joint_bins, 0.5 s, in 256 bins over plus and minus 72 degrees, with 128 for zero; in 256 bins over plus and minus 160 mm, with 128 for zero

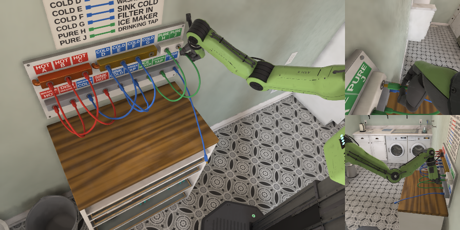R joints 39 31 72 -109 141, 570 -498 1145, 54 -15 -83, -77 -49 -41, 0, tips 17 36 107, 19 53 109, 6 46 63, -10 43 55. Torso joints 920. Base. Camera 580 401 1904, -1 -60 -80, -98 -16 13

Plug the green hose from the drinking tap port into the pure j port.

131 128 122 133 127 0 128 128 128 128 128 128 128 128 128 128 128 128 128 128 128 128
